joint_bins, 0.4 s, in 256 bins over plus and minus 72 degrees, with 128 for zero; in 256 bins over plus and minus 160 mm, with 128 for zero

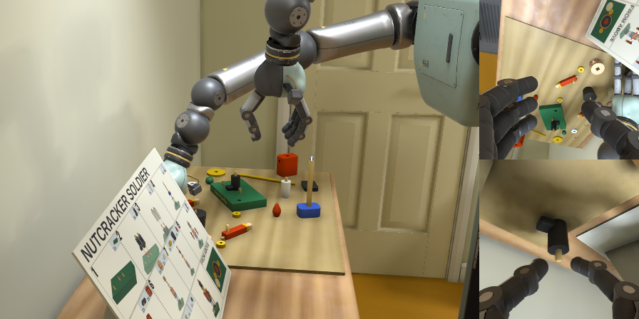R joints 80 -4 -103 38 -40 2 3, 766 94 72, 42 38 -82, -67 74 0, 23, tips 0 -21 145, 23 99 132, 0 20 147, -23 102 129. L joints 129 44 -119 110 -65 29 -17, 516 180 302, 3 -24 -97, 100 9 1, 45, tips 0 33 145, 23 -30 146, 0 -30 146, -23 -30 146. Torso joints 778. Base. Camera 668 1179 590, -8 -94 -32, -100 8 2

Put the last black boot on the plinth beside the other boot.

126 126 127 124 129 129 127 29 128 130 128 128 127 129 128 126 128 128 128 128 128 128 128 128 128 128 128 91 128 128 128 128 128 128 128 128 128 128 128 128 128 128 128 128
